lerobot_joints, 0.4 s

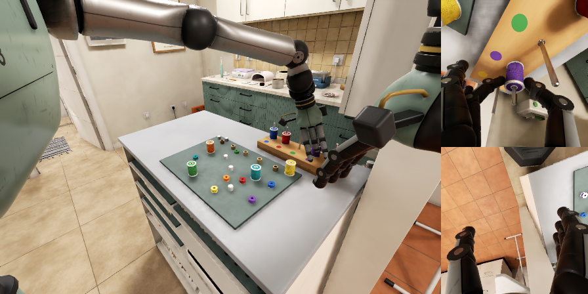R joints 122 40 -119 123 -71 16 80, 446 -191 245, 0 0 -100, 0 100 0, 126, tips 0 -75 145, 23 74 147, 0 74 147, -23 74 147. L joints 82 15 -105 40 -53 15 -14, 758 145 75, 24 -26 -93, 71 71 -2, 28, tips 0 24 144, 23 -77 145, 0 -22 146, -23 -78 145. Torso joints 862. Base. Camera 211 -253 422, 36 79 -49, 90 -44 -5
{"right_j1.pos": 121.8, "right_j2.pos": 40.0, "right_j3.pos": -118.7, "right_j4.pos": 123.4, "right_j5.pos": -70.8, "right_j6.pos": 15.9, "right_j7.pos": 80.0, "right_grip.pos": 100, "right_thumb_x.pos": 0.0, "right_thumb_y.pos": -75.3, "right_thumb_z.pos": 145.1, "right_index_x.pos": 23.0, "right_index_y.pos": 73.6, "right_index_z.pos": 146.7, "right_middle_x.pos": 0.0, "right_middle_y.pos": 73.6, "right_middle_z.pos": 146.7, "right_ring_x.pos": -23.0, "right_ring_y.pos": 73.6, "right_ring_z.pos": 146.7, "left_j1.pos": 82.2, "left_j2.pos": 14.8, "left_j3.pos": -104.8, "left_j4.pos": 39.7, "left_j5.pos": -52.8, "left_j6.pos": 14.5, "left_j7.pos": -14.0, "left_grip.pos": 22, "left_thumb_x.pos": 0.0, "left_thumb_y.pos": 23.6, "left_thumb_z.pos": 144.4, "left_index_x.pos": 23.0, "left_index_y.pos": -77.2, "left_index_z.pos": 145.2, "left_middle_x.pos": 0.0, "left_middle_y.pos": -21.8, "left_middle_z.pos": 146.3, "left_ring_x.pos": -23.0, "left_ring_y.pos": -77.6, "left_ring_z.pos": 145.4, "t1.pos": 862.2, "forward.pos": 0.0, "left.pos": 0.0, "turn_left.pos": 0.0}

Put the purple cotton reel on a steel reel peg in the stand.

{"right_j1.pos": 121.8, "right_j2.pos": 40.0, "right_j3.pos": -118.7, "right_j4.pos": 123.4, "right_j5.pos": -70.9, "right_j6.pos": 15.9, "right_j7.pos": 80.0, "right_grip.pos": 100, "right_thumb_x.pos": 0.0, "right_thumb_y.pos": -75.3, "right_thumb_z.pos": 145.1, "right_index_x.pos": 23.0, "right_index_y.pos": 73.6, "right_index_z.pos": 146.8, "right_middle_x.pos": 0.0, "right_middle_y.pos": 73.6, "right_middle_z.pos": 146.8, "right_ring_x.pos": -23.0, "right_ring_y.pos": 73.6, "right_ring_z.pos": 146.8, "left_j1.pos": 82.1, "left_j2.pos": 14.6, "left_j3.pos": -104.9, "left_j4.pos": 39.4, "left_j5.pos": -52.7, "left_j6.pos": 14.6, "left_j7.pos": -14.0, "left_grip.pos": 27, "left_thumb_x.pos": 0.0, "left_thumb_y.pos": 27.4, "left_thumb_z.pos": 144.5, "left_index_x.pos": 23.0, "left_index_y.pos": -77.7, "left_index_z.pos": 145.1, "left_middle_x.pos": 0.0, "left_middle_y.pos": -25.5, "left_middle_z.pos": 146.3, "left_ring_x.pos": -23.0, "left_ring_y.pos": -78.4, "left_ring_z.pos": 144.8, "t1.pos": 862.1, "forward.pos": 0.1, "left.pos": -0.1, "turn_left.pos": 0.0}
